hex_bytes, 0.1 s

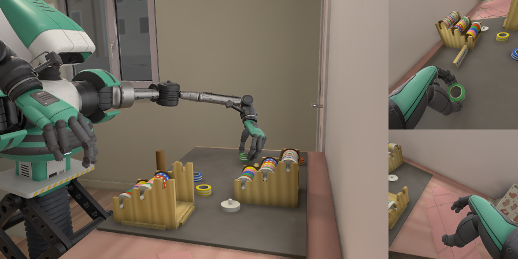R -235 171 617, 8 98 15, 88 0 -47, 65, tips 15 7 124, 23 87 125, 6 87 125, -10 40 66, -22 39 59. L 187 364 1252, -31 93 -17, -48 0 88, 41, tips 15 -16 125, 24 -72 126, 6 -72 126, -10 -40 66, -22 -39 59. Base. Camera 1260, -1 20 98, 100 4 0

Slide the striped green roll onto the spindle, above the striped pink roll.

8008008008008008005338008008008008008008008008008008008008008008009127CA8087F97FD815BEA8057A07EE7F68257EF8018257F28008017EE7FD7FF7EB800800800
